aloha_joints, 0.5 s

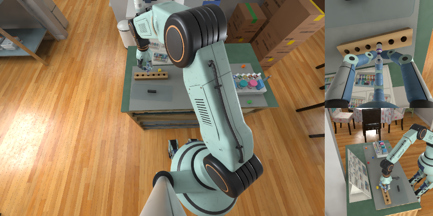R joints -28 43 71 -5 59 -16, 534 285 930, 1 0 -100, 70 72 1, 11, tips 0 -13 146, 11 6 146, -12 7 147. Torso joints 270. Base. Camera 29 208 1493, 36 -2 -93, -4 -100 0
[-0.484, 0.744, 1.238, -0.085, 1.026, -0.277, 0.07, 0.000, -0.013, 0.146, 0.011, 0.006, 0.146, -0.012, 0.007, 0.147, 0.270, 0.000, 0.000, 0.000]

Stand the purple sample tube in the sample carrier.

[-0.328, 0.577, 1.476, -0.060, 0.953, -0.441, 0.00, 0.000, -0.006, 0.143, 0.002, 0.002, 0.141, -0.003, 0.002, 0.142, 0.270, 0.000, 0.000, 0.000]
